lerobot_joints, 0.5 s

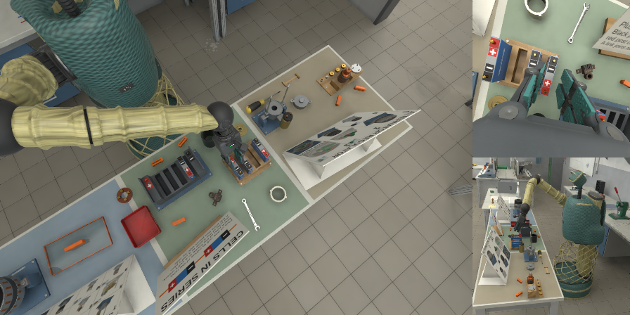R joints 126 3 61 98 104 61 85, 712 202 148, 34 0 -94, 3 -100 1, 32. Torso joints 494. Base. Camera 920 67 960, -25 17 -95, 55 83 1
{"j1.pos": 126.2, "j2.pos": 3.4, "j3.pos": 61.4, "j4.pos": 98.0, "j5.pos": 104.1, "j6.pos": 61.3, "j7.pos": 84.8, "grip.pos": 28, "t1.pos": 494.1, "forward.pos": 0.0, "left.pos": 0.0, "turn_left.pos": 0.0}

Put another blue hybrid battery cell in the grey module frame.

{"j1.pos": 125.8, "j2.pos": 3.3, "j3.pos": 61.0, "j4.pos": 98.2, "j5.pos": 103.6, "j6.pos": 60.9, "j7.pos": 85.3, "grip.pos": 28, "t1.pos": 494.2, "forward.pos": 0.0, "left.pos": 0.0, "turn_left.pos": 0.0}
